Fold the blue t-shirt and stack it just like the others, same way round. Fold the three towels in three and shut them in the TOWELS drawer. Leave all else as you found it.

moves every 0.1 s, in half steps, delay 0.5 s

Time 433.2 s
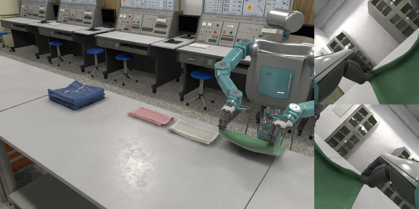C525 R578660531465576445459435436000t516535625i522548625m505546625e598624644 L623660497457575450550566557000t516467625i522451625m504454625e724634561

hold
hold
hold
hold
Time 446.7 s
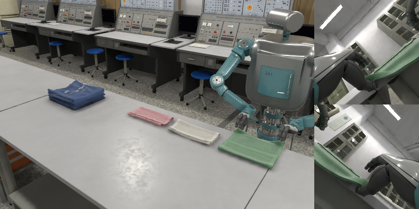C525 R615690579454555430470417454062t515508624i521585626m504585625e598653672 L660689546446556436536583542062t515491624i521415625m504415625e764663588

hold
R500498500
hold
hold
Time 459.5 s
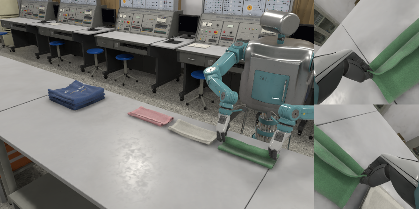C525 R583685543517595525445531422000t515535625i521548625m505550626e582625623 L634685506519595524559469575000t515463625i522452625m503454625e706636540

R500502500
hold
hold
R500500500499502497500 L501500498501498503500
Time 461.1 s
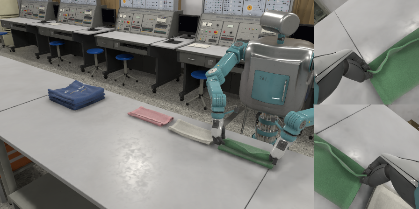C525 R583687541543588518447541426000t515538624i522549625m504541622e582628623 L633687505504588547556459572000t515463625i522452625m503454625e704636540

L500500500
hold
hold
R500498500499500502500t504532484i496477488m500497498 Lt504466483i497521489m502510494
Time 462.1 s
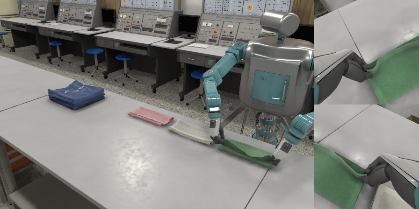C525 R583687541549586512447540426000t515539624i522550625m505540621e580630626 L633687505497586551557460572000t515463625i521451625m503453625e707638541

R501498498499498504500t500499500i499506499m501509500 L498498499496502499500m500496500
R499498497498500506500m501504500 L496498499496502501500t500499500i500501500
R498496493498498506500t500501500i499499500 L493496496494502500500
R497496490498498506500t500501500i499497500m500499501 L494498494492502499500
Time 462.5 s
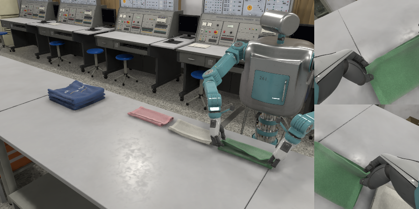C525 R583687541548587511447540425025t515527625i521567625m504566625e580630627 L633687505497587550556460572025t515474624i521432626m504436625e707638541

R498496487499498508500i500495500m500498501 L490498492492502499500
R496498486499498510500i500494501m500497501 L488498492490502499500
R494498485498498512500i500495501m500497501 L487496489488502498500
R493498483497496514500i499495500m500498500 L485496488487504500500e493490496
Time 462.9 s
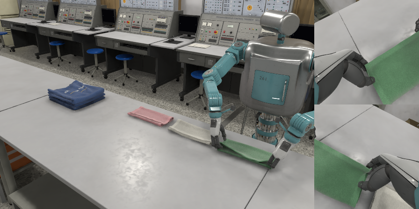C525 R582687541545589511446537424038t515523624i521576624m504576625e580630627 L632687504498588547557463573031t515476624i521430625m504430625e707638541

R494496481497496516500i499496500m500498500 L486496487485504499500
R495496484497496516500i500496500e505488491 L489496488484504499500
R496494486497498516500i500497500e502488494 L490494492484502499500
R497490490497498516500 L491490495484502499500
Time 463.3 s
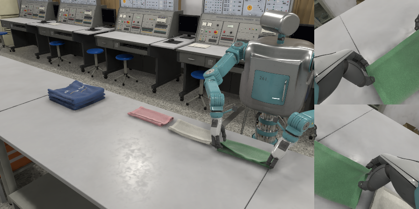C525 R581686538540591511445533423033t515524624i521572625m504572626e582629624 L630687503499591541558467574030t515475624i521430625m504430625e705637541

R500484494497498516500 L495484496484502499500
R502478501494498517500 L500476500483502500500
R504470506494498517500 L504470506481502500500
R508460513494498517500m500501500 L508462513481502500500
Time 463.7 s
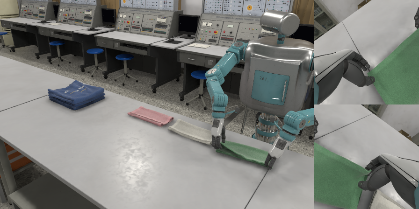C525 R580686535529595510444525421030t515524624i521569626m504569625e583626622 L627686500501595531560474576030t515475624i521430625m504430625e704636540

R511452518492498516500i500499500 L513454517482502502500
R513454524490500516500 L516454520484500505500
R513456524491500514500i500500499 L516456522485500506500
R513460524490500511500 L517460523485500506500
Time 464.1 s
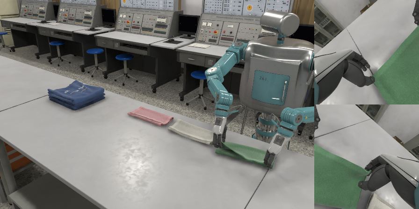C525 R580681534515599507443514419029t515524624i521568626m504569625e580625624 L627681499502599517561485578030t515475624i521430625m504430625e708636539

R515464524490500511500e477488524 L519464524485500506500
R516468527490500511500 L517466523487500506500
R514468526490500509500 L518468521489500507500
R513470524493500508500i500501501 L518470521489500507500
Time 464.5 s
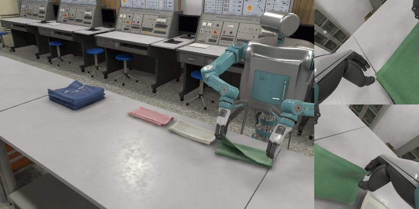C525 R581673538505600501442503419029t515524624i521568626m504569625e574624629 L629673502500600505562496579030t515475624i521430625m504430625e715637538

R512474521493500508500 L516474520490500505500
R508484513 L508484513
Ri499500500 L502496505
R500500500
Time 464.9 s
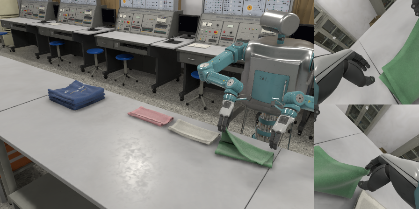C525 R585664543495600492442491419030t515524624i521569625m504569625e570622634 L634664507494600494561509578030t515475624i521430625m504430625e722637538

hold
hold
hold
L500500500
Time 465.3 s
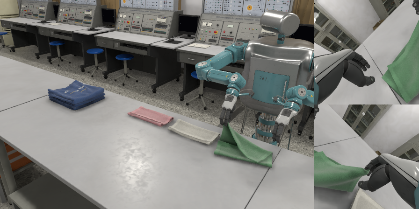C525 R586660546492599488443486419030t515524624i521569626m504570625e568621636 L636660510492599489561514578030t515475624i521430625m504430625e725637538

hold
R501504504 L500500500499500502500
R501506509i501500500m501499499 L498502499497502501500
R500510513500502500500 L496502501497502501500
R500510513 L496504501497502503500
R502510511500502500500 L496504501497502503500
R501512511 L496506501497502503500
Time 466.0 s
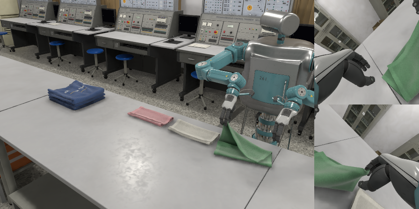C525 R586661546492599489443486419030t515524624i521569626m504570625e568621636 L636660510492599489561514578030t515475624i521430625m504430625e725637538

R499514510500502500500i499500500 L491506501497502503500
R499516510500502500500 L489508502497504503500
R499518508500504500500m499500501 L489508502494504504500
R496518505499504502500 L489510501494504506500
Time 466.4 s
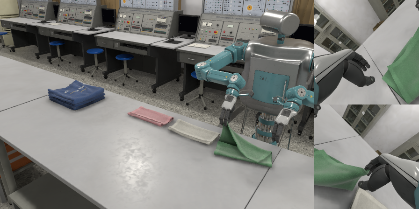C525 R586662549492599489442486420030t515524624i522569625m505569625e568623638 L635661510490599487562516577030t515475624i521430625m504430625e726638538

R496520501 L485514501494504506500
R494522498497504501500 L480518502493504508500
R492524493497504503500 L478522501491506507500e500510506
R493524491497504503500 L477524500491506507500
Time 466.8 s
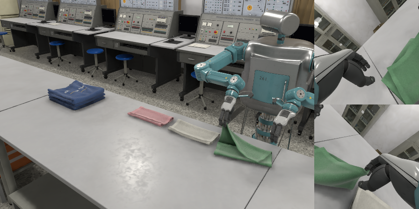C525 R586666551492599489440486421030t515524624i521569625m504569625e567625639 L633663510487598484563520575030t515475624i521430625m504430625e726640539

R490524486494504504500e506506494 L470524500490506509500
R489526482494504504500 L466524501490506509500
R487526476494504504500 L466524501491506507500
R486528474494504504500m501499499 L468524500493506508500
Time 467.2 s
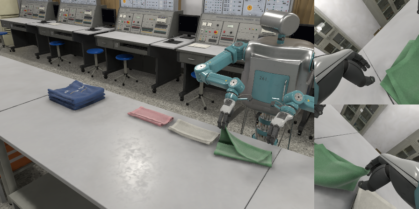C525 R585670551490599488439484423030t515524624i521569625m504569626e568627640 L629665510482596480564527572030t515475624i521430625m504430625e725642540

R485526476494502506500 L472524501493506508500
R488526479494502504500 L478522501494504506500
R489524482494502504500 L486520504494504504500
R491520482 L490518503496502505500
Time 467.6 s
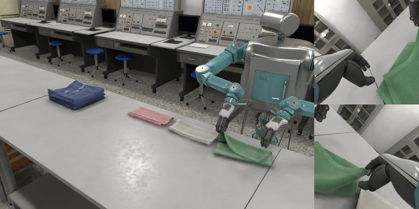C525 R582676547486598485437479425030t515524624i521569625m504569626e570629638 L622671510475593474566536566030t515475624i521430625m504430625e723646543

R493518483497502503500i500501500 L490516503496502505500
R493518485497502503500 L493516502497502503500
R494516487495500502500 L495514502497502503500
R495514490497500503500 L497512501
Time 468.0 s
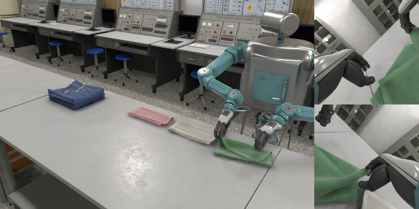C525 R580681542483597481436475427030t515524624i521569625m504569625e573632636 L617675510470591472566541562030t515475624i521430625m504430625e721649545

R495512490497502503500 L497510501497502501500
R497510490 L498510499499502502500
R498506495i500502500 L500506500
L500500500499500502500
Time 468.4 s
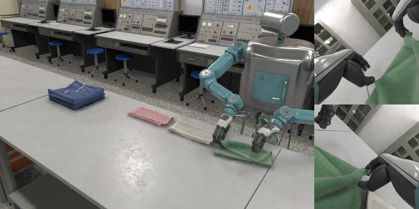C525 R578685538481596479436471429030t515524624i521569625m504569625e576634634 L615679511467589470566545560030t515475624i521430625m504430625e720651547

R500502500
L500500500
Rm500500501
L498504499
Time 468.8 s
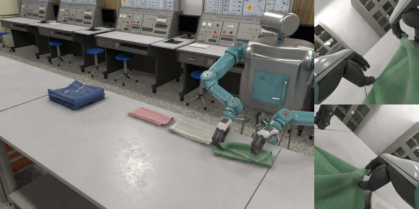C525 R577687537479595478436469430030t515524624i521569625m504569625e577635633 L614681511465589469566546559030t515475624i521430625m504430625e720652548

R500502500 L498508499
R500504500m500499500 L498516499
R500504500 L496520499
R500504500m500499499 L495520496
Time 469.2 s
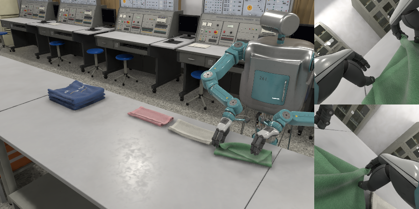C525 R577687536479595478436469430030t515524624i521569625m504570625e578636633 L614681511465588469566547559030t515475624i521430625m504430625e721652548

R500506500 L495520496
R500506500i500500501 L497516497
L498512499
hold
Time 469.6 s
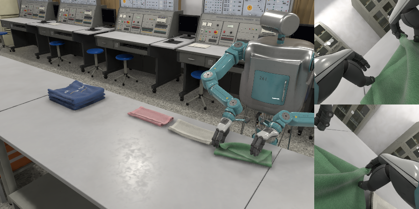C525 R577688536479595478436469430031t515524624i521570625m504570626e578636633 L614683511465588469566547559030t515475624i521430625m504430625e720653549

hold
hold
R500502500i500499499m500499500
R500504500t499500500
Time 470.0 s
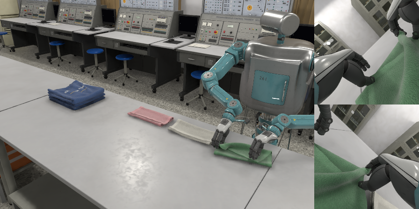C525 R577689537479595478436469430030t515524624i521570626m504569625e578636633 L613687510465588469566547559030t515475624i521430625m504430625e719654550

R500504500
R500504500
R500504500
Rm500501500
hold
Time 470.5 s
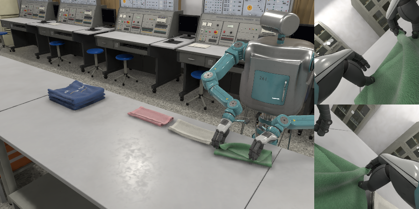C525 R577689537479595478436469430029t515524624i521569626m504569625e578636633 L613687510465588469566547559030t515475624i521430625m504430625e719654550

R498502499t500499500
hold
Rm500501500
R500504500i499500500 L500502500
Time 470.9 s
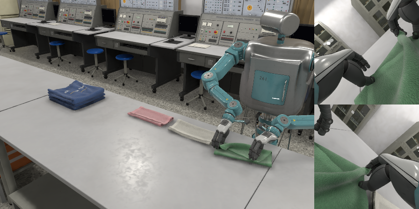C525 R577690536479595478436470430029t515525624i521569625m504569625e578637633 L613687510465588469566547559030t515475624i521430625m504430625e719654550

hold
L500504500
L501504498501498498500
R498504499t500498500m500501501 L504504495499496497500
L504502493498494499500t500501500
R500504500 L508504494500492500500
Rm500501501 L508504494500490500500
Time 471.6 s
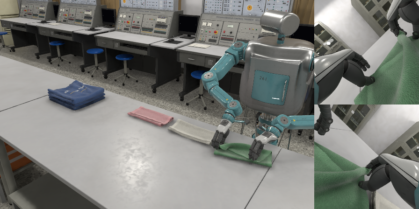C525 R577690536479595478436469430029t515525624i521570625m504569625e578637633 L613688510465588469566547559030t515475624i521430625m504430625e719654551

Ri500499501 L511504493500490500500
R500506500t500498501m500501500 L513504492500488500500
Ri501499500 L515504493500488500500t499502500
L515504493500486500500
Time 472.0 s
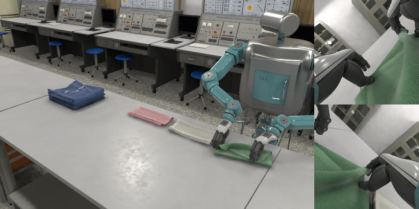C525 R577690536479595478436469430030t515524624i521570625m504569625e578637633 L614688509467588467564547561029t516475624i521430625m504430625e718655551

L517504493500486500500
L517504493500486500500t498503500
L517504493499486497500t497503501
Rt499497501m501500500 L516504495499486497500
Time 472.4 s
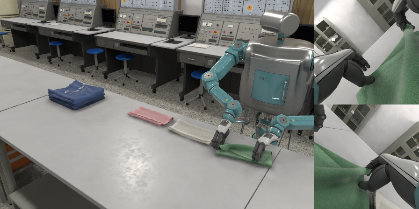C525 R577690536479595477436469430029t515525624i521569626m504570626e579637633 L617689507470588464558547567029t516475624i521430625m504430625e719657553

L516502497500488500500
Ri499500500 L516504497500488500500
L515504494500490500500t496504500
L512504496500492500500
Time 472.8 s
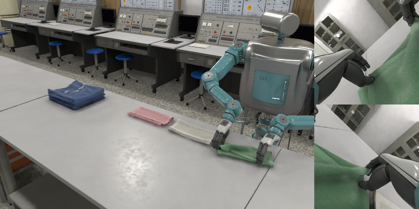C525 R577690536479595478436469430029t515525624i522569626m504570626e579637633 L621689506473588462551547572029t516475624i521430625m504430625e719659555

Ri499500499 L512504496499494497500
L510504497499494497500t495505500
hold
Rt498496500m499500500
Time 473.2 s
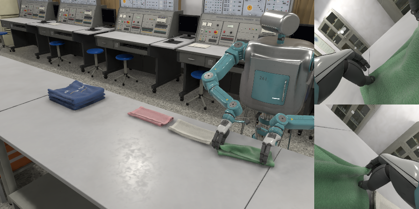C525 R577690536479595477436469430030t515525625i521569626m505570626e579637633 L624689506476588459544547577029t517474624i521430625m504430625e719660557

Lt496504501
hold
Ri500500501 L503504499500500500500
L506504496500498500500
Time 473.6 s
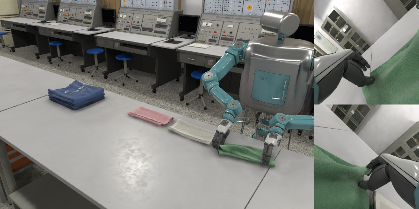C525 R577690536479595477436469430029t516525625i521569625m505570625e579637633 L626689505479588458542547578030t515475624i521430625m504430625e719661557

Rt498496500i501500501m501500500 L511504493500496500500t497504500
L513504494500496500500
L515504494500496500500t497504500
L514504496500496500500
L514504496500494500500
Ri500500499 L513504498501494498500t498504500
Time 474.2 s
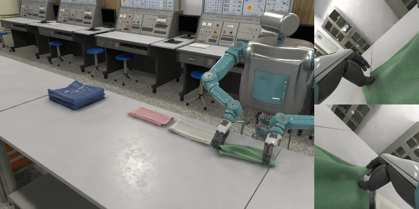C525 R577690536479595477436469430030t515525624i521569626m504570625e579637633 L626689505479588458540547579030t514476625i521430625m504430625e719661558

Rm500499499 L511502498501496498500
L511502498500496500500
Rm500499500 L511502498500494500500
Rt499500500i499500500 L513502498498494499500t499502500
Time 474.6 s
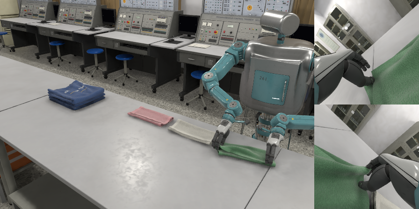C525 R577690536479595477436469430030t515524624i522569626m504570625e579637633 L629689504480588458537547580031t514477624i521430625m504430625e721661558

Rt500505499i499497500m500499500 L511504498498496499500t499502501
Rt500508498i499495499m500498499 L511504498500496500500t499501501
Rt500507499 L511502498500496500500
Rt500503500i500498500m500499500
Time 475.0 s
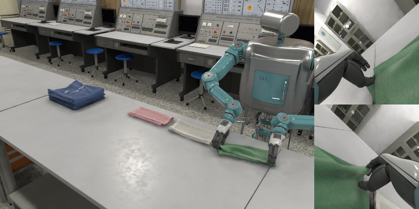C525 R577690536479595477436469430029t515524624i522569625m504569625e579637633 L631689504481589457534547582032t515477624i521430625m504430625e721662559

Rt499499501
R498504499t499497501i500500501 Lt497501500
hold
Lt496501499
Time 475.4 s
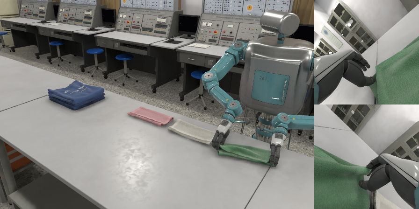C525 R577691536479595478436470430020t516531623i521566624m504567624e579637633 L634689504483588456531547583031t516476625i521430625m504430625e722662559

R500506500
Rt498497501 L501502498501500498500t496505499i500497500m500497500
R500504500 L501498498t496511500i500492500m500492500
R500502500 L499494497503502499500t497512500m500493500
R499500502m500499501 L498492499t497511500
R499500502 L500490500503502497500t497508500
R498498499 L500488500505504498500t498505500
